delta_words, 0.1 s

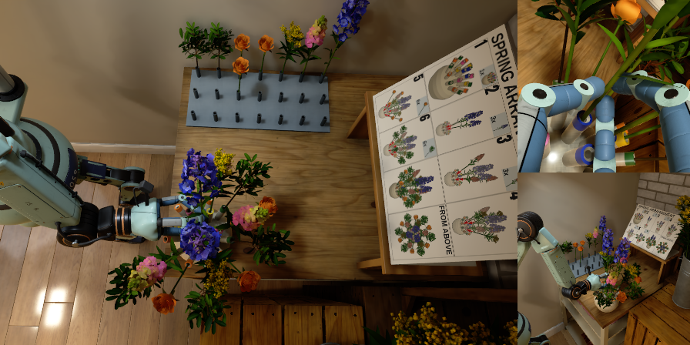R -99 751 147, 97 21 12, 15 -11 -98, 10, tips 0 -8 144, 12 9 147, -13 9 147. Base. Camera 955, 4 95 32, 100 -4 0

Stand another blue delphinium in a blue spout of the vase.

R left 1 down 6 near 1 close 10t500508496i499495499m501494498 B500500500
